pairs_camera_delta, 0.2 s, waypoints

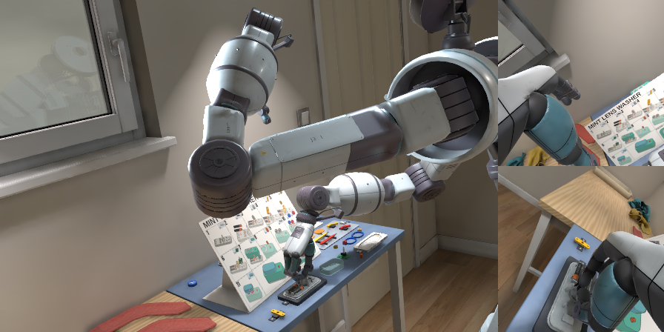R 163 346 1427, 11 97 22, -69 23 -69, 0, tips 24 46 133, 28 70 134, 9 54 93. L -8 -131 1265, 14 96 24, 72 7 -69, 119, tips 22 14 152, 30 -130 154, 6 -130 154. Base. Camera 740, -14 -96 -24

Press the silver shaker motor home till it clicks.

R: position x=+2 y=+10 z=+3 rotation rx=+0.1 ry=+0.1 rz=-0.1 thumb thumb_x=+0 thumb_y=+0 thumb_z=+1 index index_x=-1 index_y=+2 index_z=+1 middle middle_x=+0 middle_y=+1 middle_z=+0 | L: position x=-1 y=+0 z=+0 | base forward=+0 left=+0 turn_left=+0.0
